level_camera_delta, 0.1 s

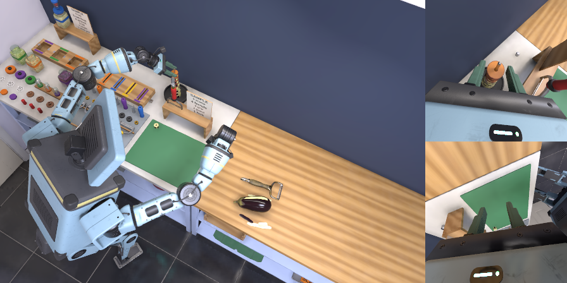R 53 1432 737, -37 93 4, -53 -18 -83, 44. L -139 1392 1218, 77 64 4, 7 -1 -100, 46. Base. Camera 1612, 5 87 49, 100 -5 0

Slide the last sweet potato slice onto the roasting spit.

R500499499 L500498499500500500500 B500500500
